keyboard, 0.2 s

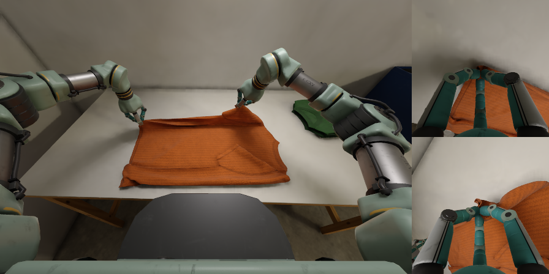R 162 383 553, -21 88 43, 39 48 -78, 1, tips 0 -9 144, 7 3 144, -8 2 144. L -322 460 516, 0 100 10, 50 -9 86, 2, tips 0 9 144, 7 -3 144, -9 -5 144. Base. Head 0 48. Camera 1319, 0 75 67, 100 0 0

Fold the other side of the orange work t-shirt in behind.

R> r3 s17 k1 z13 L> r2 s6 i1 z9
